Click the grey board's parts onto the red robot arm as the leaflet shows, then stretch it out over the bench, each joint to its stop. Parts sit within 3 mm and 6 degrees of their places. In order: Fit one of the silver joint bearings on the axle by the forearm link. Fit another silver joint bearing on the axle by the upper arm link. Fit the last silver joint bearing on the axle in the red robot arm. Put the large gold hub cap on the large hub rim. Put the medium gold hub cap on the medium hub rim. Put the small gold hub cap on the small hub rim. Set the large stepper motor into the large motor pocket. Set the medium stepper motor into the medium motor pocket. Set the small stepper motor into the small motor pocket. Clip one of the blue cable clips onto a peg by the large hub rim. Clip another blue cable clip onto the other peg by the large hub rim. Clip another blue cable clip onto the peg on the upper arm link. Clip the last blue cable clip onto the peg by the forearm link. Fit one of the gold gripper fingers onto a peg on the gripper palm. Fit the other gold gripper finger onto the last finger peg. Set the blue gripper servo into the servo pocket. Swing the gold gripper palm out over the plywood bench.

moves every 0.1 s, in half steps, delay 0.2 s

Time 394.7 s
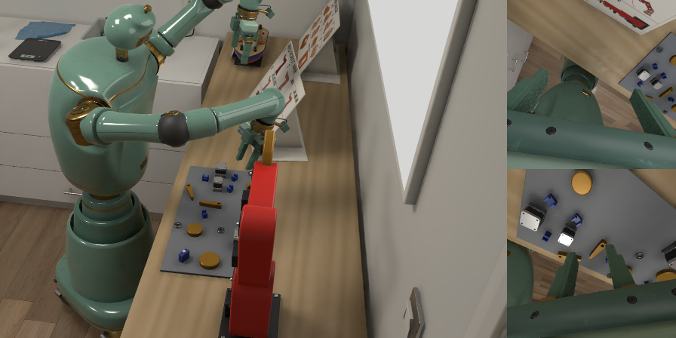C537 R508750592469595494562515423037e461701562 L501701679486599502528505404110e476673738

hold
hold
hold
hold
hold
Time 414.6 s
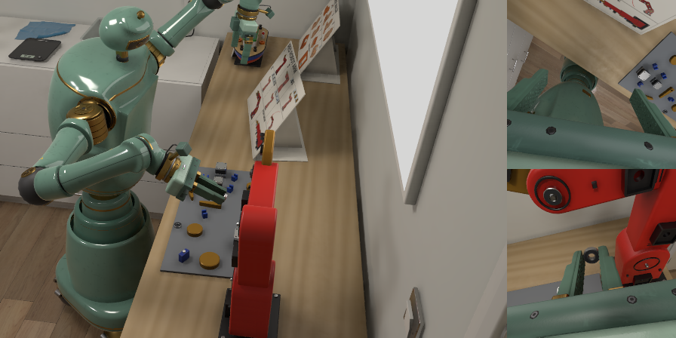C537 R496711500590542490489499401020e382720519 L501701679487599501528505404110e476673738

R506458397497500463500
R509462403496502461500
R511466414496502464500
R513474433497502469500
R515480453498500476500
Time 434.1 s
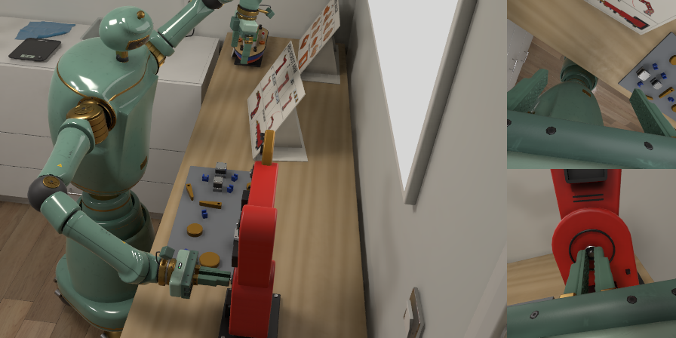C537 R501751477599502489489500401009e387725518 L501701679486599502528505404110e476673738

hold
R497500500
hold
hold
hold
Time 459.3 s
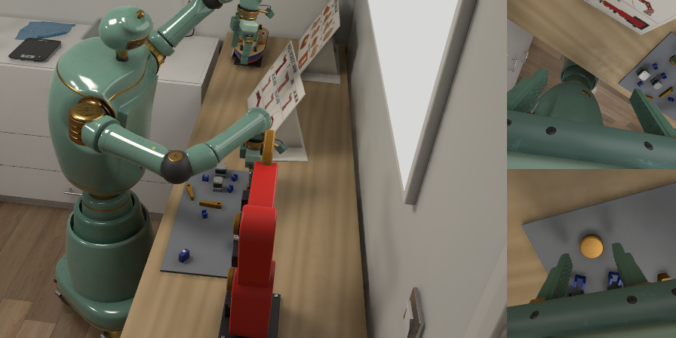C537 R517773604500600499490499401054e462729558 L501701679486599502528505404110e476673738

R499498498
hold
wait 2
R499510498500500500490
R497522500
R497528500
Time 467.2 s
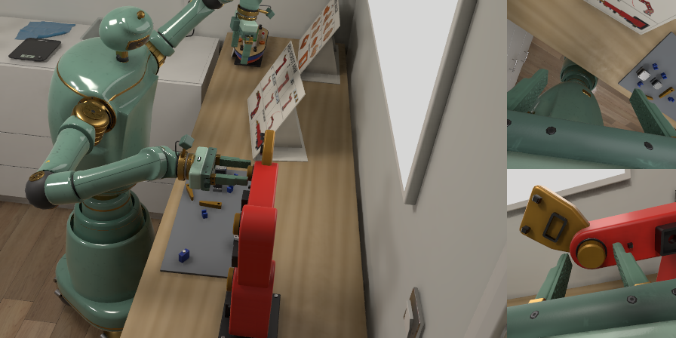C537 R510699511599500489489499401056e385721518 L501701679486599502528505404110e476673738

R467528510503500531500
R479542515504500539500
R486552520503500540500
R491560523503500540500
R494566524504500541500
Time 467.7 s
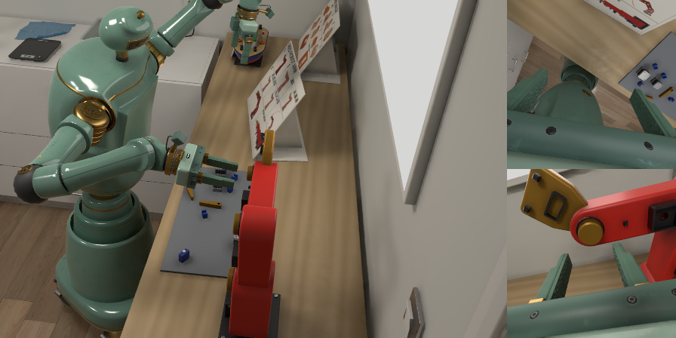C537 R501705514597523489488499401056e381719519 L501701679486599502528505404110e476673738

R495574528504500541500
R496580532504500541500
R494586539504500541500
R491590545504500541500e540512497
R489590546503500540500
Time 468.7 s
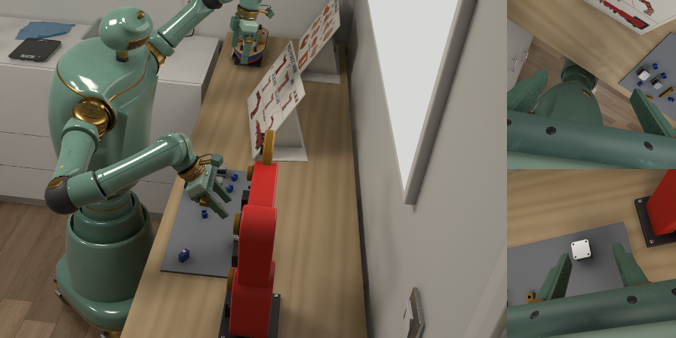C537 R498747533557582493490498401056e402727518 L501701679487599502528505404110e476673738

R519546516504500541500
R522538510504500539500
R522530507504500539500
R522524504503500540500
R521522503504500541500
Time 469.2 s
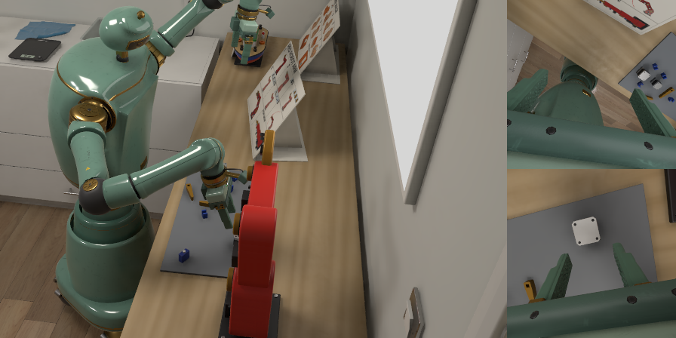C537 R502760538524597496490499400056e423727524 L501701679487599502528505404110e476673738

R520520501506500540500
R517516501504500539500
R515512503503500537500
R514508501502500530500e564466556
R510506499501500523500
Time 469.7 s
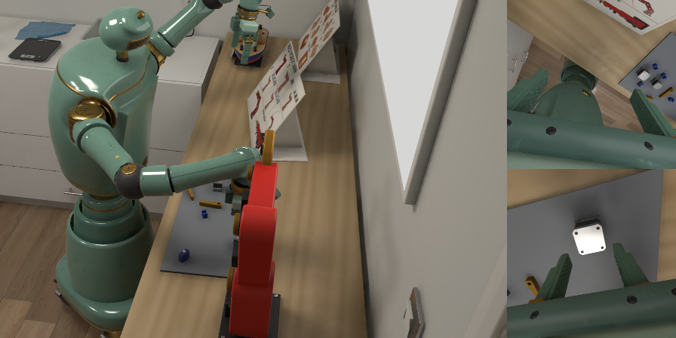C537 R507765538487599501491500400056e444720536 L501701679487599502528505404110e476673738

R503502497500500513500
R502500499
hold
hold
R497514500499500498494
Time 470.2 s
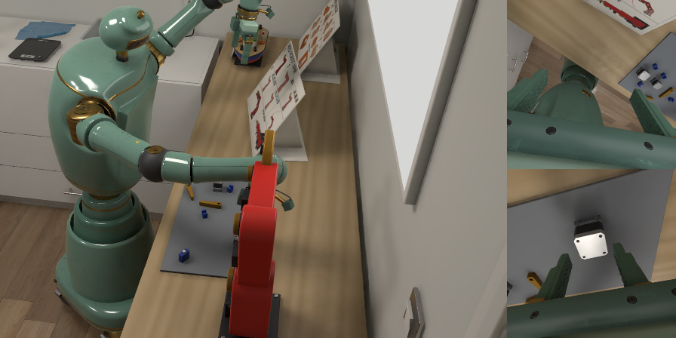C537 R509766538473596502491500400056e451716543 L501701679486599502528505404110e476673738

R496528498
R499534498
R500534500
R498528501
R497520500
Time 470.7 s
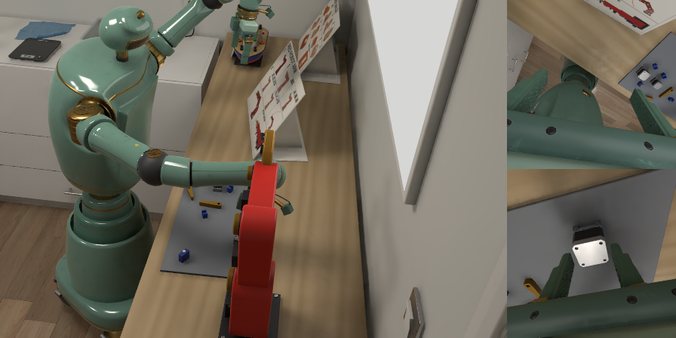C537 R508771538474596501491499400050e450720542 L501701679486599502528505404110e476673738

R499510498
hold
hold
hold
R498498501498500501460
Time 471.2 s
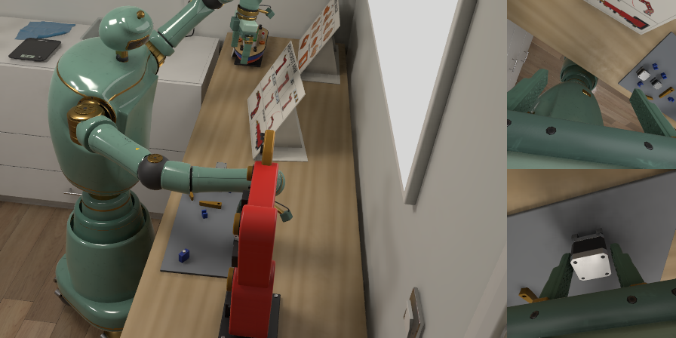C537 R508775538474597501491499400050e450722542 L501701679486599502528505404110e476673738

R498498501498500501460
R500498500500500500490
R500500500500500500490
R498488501499500498490
R498470501499500496500
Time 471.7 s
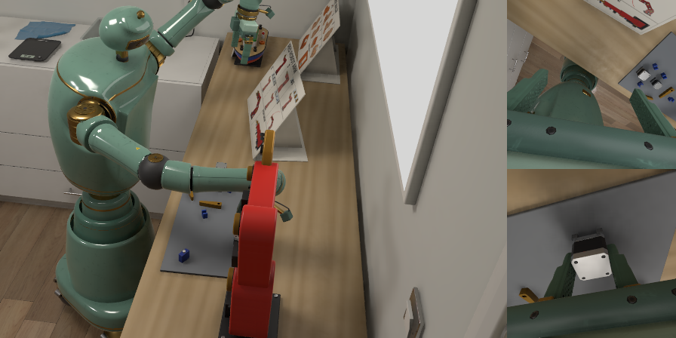C537 R508775538473596501491499400041e450722542 L501701679486599502528505404110e476673738

R498456501500500487500
R497452505500500476500
R491456505498500467500
R484458503499500462500
R475464495499500462500
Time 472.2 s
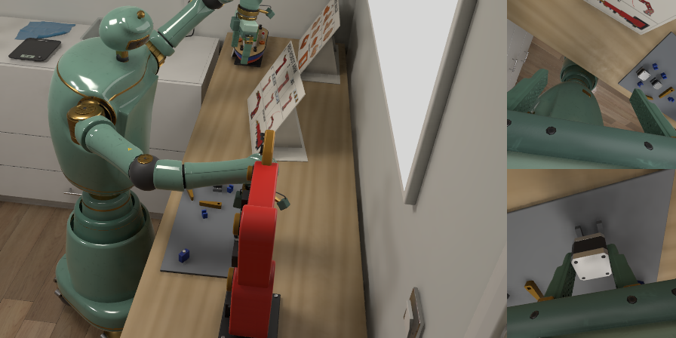C537 R508766538489599500491499400041e442720534 L501701679486599502528505404110e476673738

R467468483499500462500
R464476470499500462500
R462484459499500462500
R460494447499500462500
R462500438497500460500
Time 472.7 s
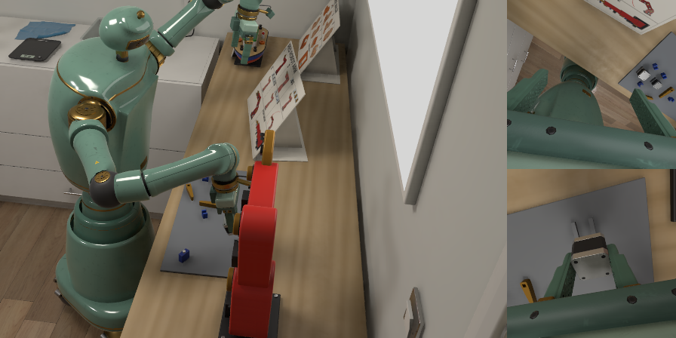C537 R500760533524597498491500400041e418725522 L501701679486599501528505404110e476673738

R461506428497500460500
R462512419497498460500
R464516412497498460500
R469520406497498460500
R473524402497498460500
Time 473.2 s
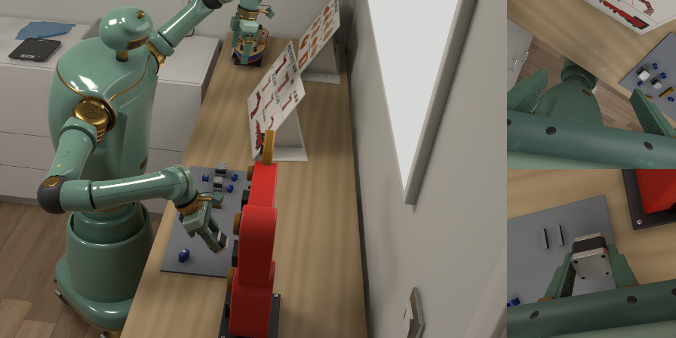C537 R491763514557582497492501400041e387724518 L501701679486599501528505404110e476673738

R478526400497498460500
R484524408496500461500
R492520417496500464500
R498518428495500467500
R506514437497502469500
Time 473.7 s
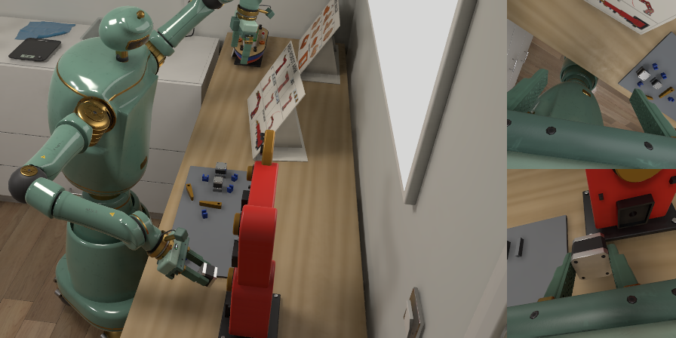C537 R486769491581558497495501400041e376720520 L501701679486599502528505404110e476673738

R514514446497502469500
R522508458496500471500
R526502472496500477500
R519498486497502484500
R509498495
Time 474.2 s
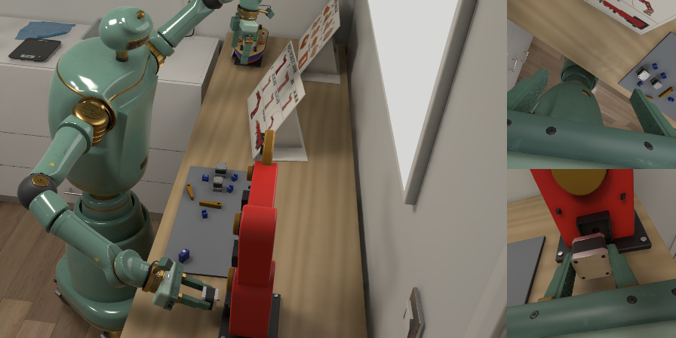C537 R491772478593536495495500400041e383726519 L501701679486599502528505404110e476673738

hold
hold
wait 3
R500494503
hold
R498496501
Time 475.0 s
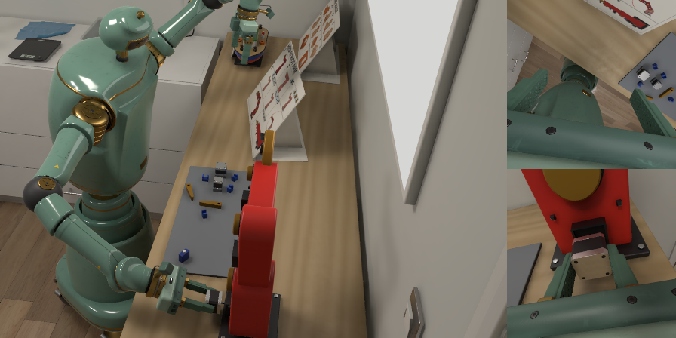C537 R492772478594533494494499400041e384726518 L501701679486599502528505404110e476673738

hold
hold
R507498499500498497500
R514498498
R517498498
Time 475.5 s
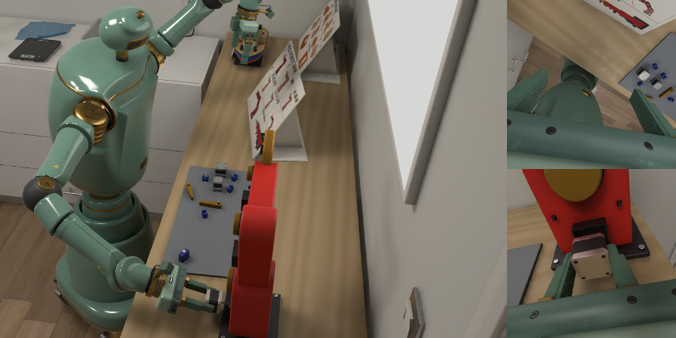C537 R492772478594533495495499400041e385726518 L501701679486599502528505404110e476673738

R513496500
R505492496
R500490494
R502492496
R503492497
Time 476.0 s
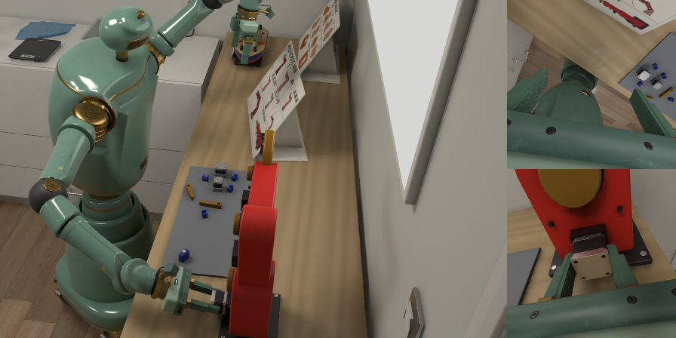C537 R495772477594532495495499400041e388727518 L501701679486599502528505404110e476673738

R504492499499504493500
R506496500498510489500
R503496500498510489500
R500498503499508493500
hold
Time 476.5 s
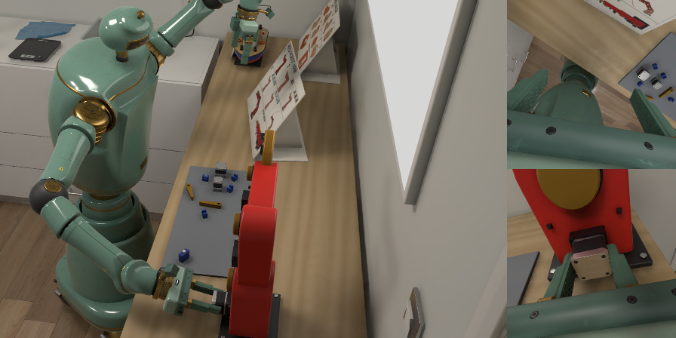C537 R496772477596528491491499400041e387728518 L501701679486599502528505404110e476673738

hold
hold
R506498500
R513498500
R517496498
R521496497
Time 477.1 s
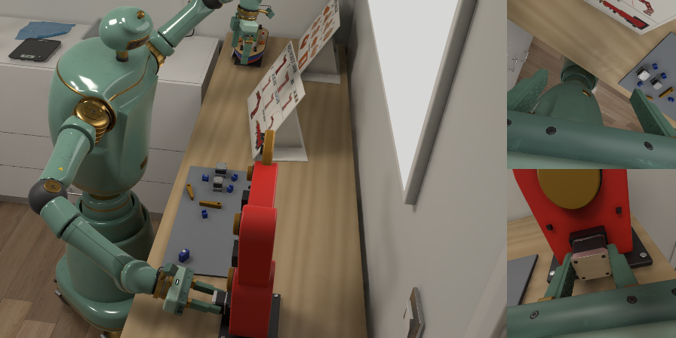C537 R496772477596527489489499401041e388728518 L501701679487599502528505404110e476673738

R521498497
R519496497
R511496498
R504496499
R497496500
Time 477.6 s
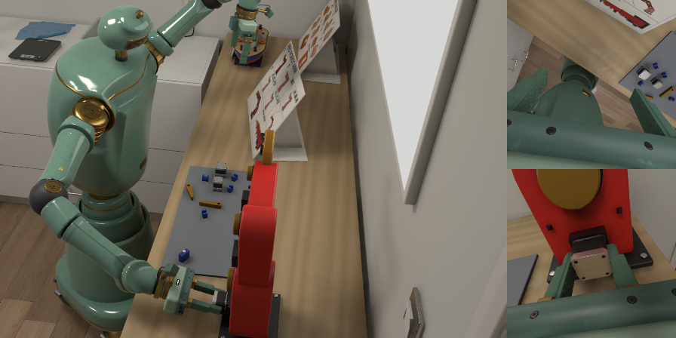C537 R497772477596527490490499401041e388728518 L501701679487599502527505404110e476673738

R493496501
R494496502
R494496502
hold
hold
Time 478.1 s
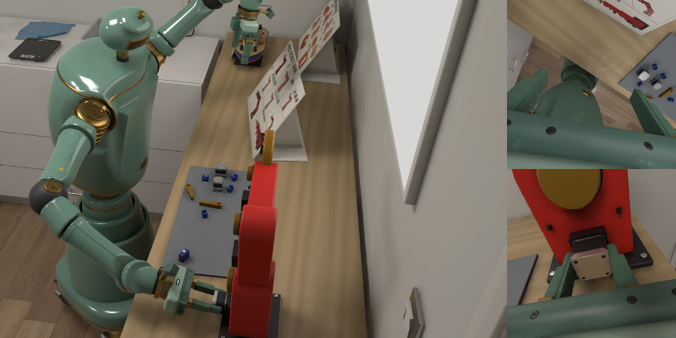C537 R497772477596527490489499401041e387728518 L502701679486599502528505404110e476673738

R494498502499500498510
R493498501499500498509
hold
R497498500
R487500503
R464500504
R451498511501500507500
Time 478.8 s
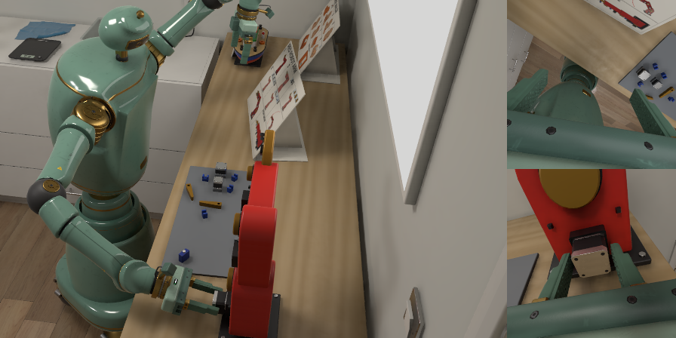C537 R495772477596526490489499401050e386727518 L501701679486599502528505404110e476673738

R456498522504498520500
R471496530504498529500
R483494533503498531500
R492490536503496531500
R494490542503496534500
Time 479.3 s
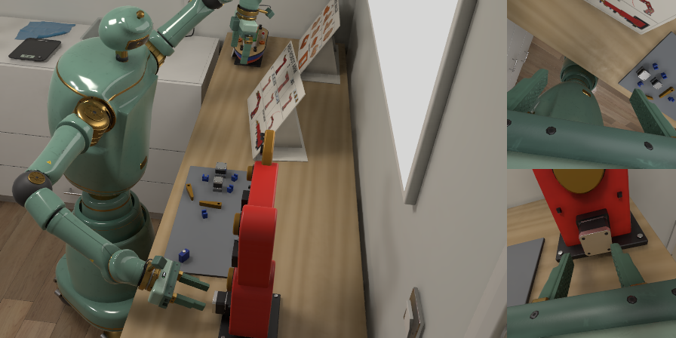C537 R486772482591540491490499400050e377721520 L501701679486599502528505404110e476673738

R495490546502494536500
R496488554501492538500e507472502
R496486559501492538500
R495484562500490540500
R496484566500488540500
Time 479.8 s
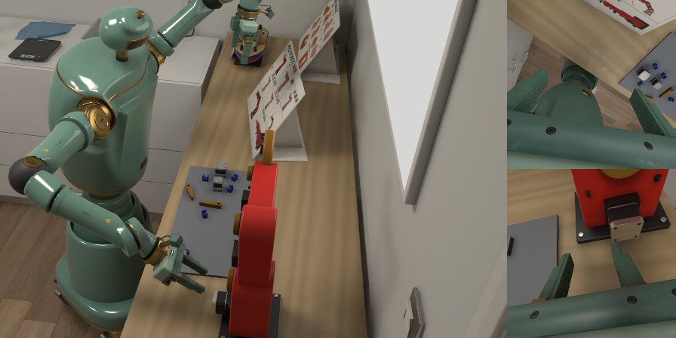C537 R485769494575566496496499400050e378712520 L501701679486599502528505404110e476673738

R497482574499486538500e529560488
R496480578497486534500e539604490
R497478585498484531500e557616496
R503476598498482528500
R506474611497482527500
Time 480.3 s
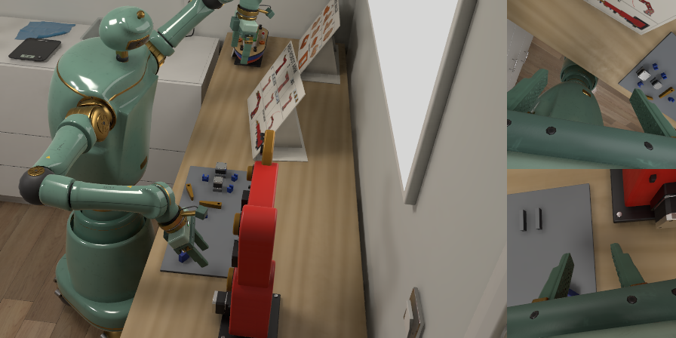C537 R484764512550587502506499400050e387729518 L501701679486599502528505404110e476673738

R507476615497484521500
R510478616497486515500
R510480616499488511500
R511482614501494507500
R511484614
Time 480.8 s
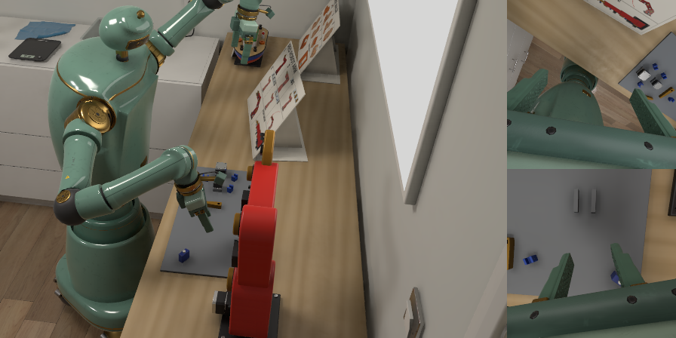C537 R486758540532595505519498402050e407736520 L501701679486599502528505404110e476673738

R511488614501502502500
R510490613500506500500e576488524
R510494613501512502500e576474527
R510498613501514502500e578466533
R509502614501516504500e583464542
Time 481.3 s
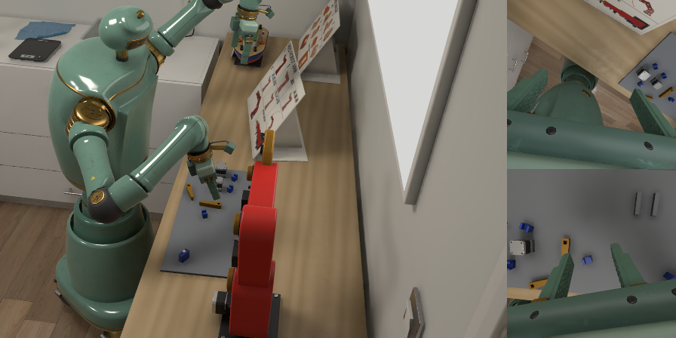C537 R489755570530595504517498402050e427735526 L501701679486599502528505404110e476673738

R507508613501518507500e586462550
R506512611502518511500e586466563
R503518611502518514500e584472573
R501528608501518520500e579490580
R498538602504514526500e569506583
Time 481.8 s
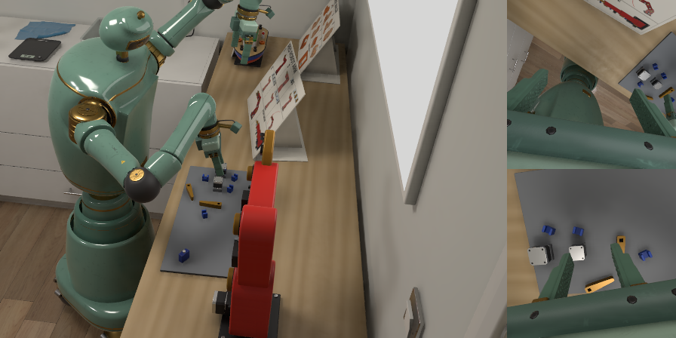C537 R492757599524597499501498400050e449725541 L501701679486599502528505404110e476673738

R497544582505510527500e552512569
R495546555504504526500e532516549
R495536528504502517500
R496516511
R497504503501500502500
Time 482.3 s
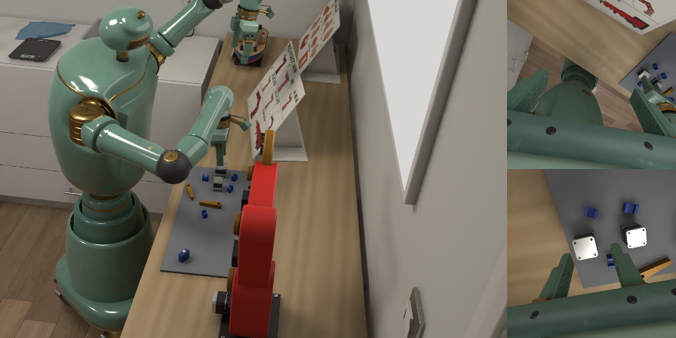C537 R491767620502600498492499400050e461728556 L501701679486599502528505404110e476673738

hold
R500498500500500500492
R500506500
R501518502500498500500
R501528502
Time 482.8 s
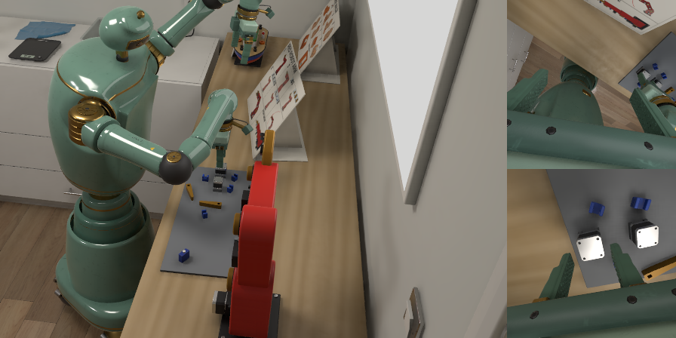C537 R491769621500600499491499400042e461729556 L501701679486599502528505404110e476673738

R500530503
R498526501
R500520500500500500500
R500512500
hold
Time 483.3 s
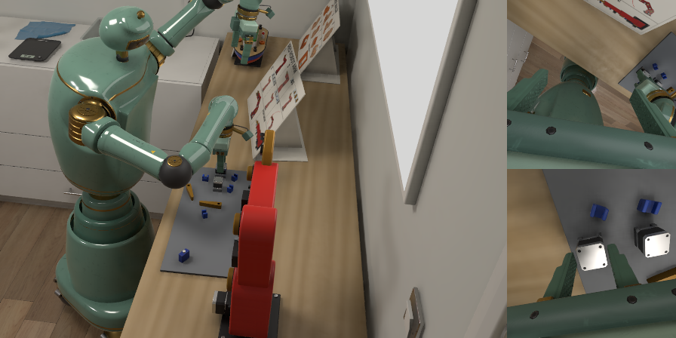C537 R491776621500600499492499400042e461733557 L501701679486599502528505404110e476673738

hold
R497498500500500500460
R497498500500500500460
R500500500500500500466
hold
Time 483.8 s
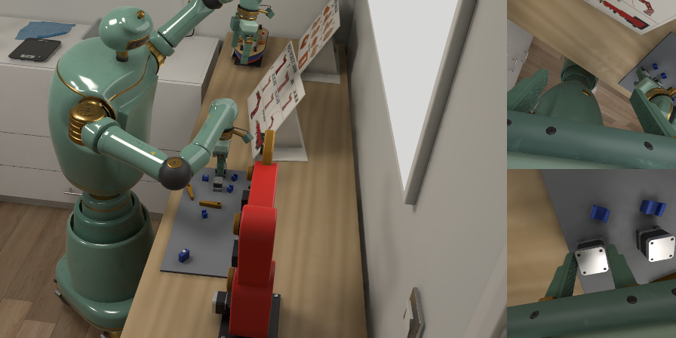C537 R491777621500600499492499400034e460734556 L501701679486599502528505404110e476673738

hold
R499484498
R499460498500500497500
R498434486499500490500
R494416466498502483500
R490416440499504477500
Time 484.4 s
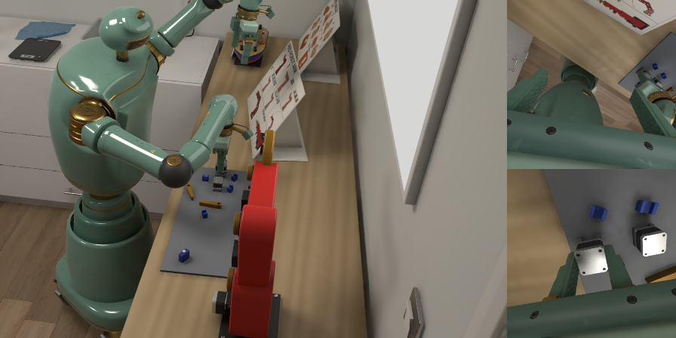C537 R491770620503600499492499400034e460729555 L501701679486599502528505404110e476673738

R485428418499504474500
R485444402499502474500
R484454395498502476500
R484462390499504474500
R484468387498504473500e392512424
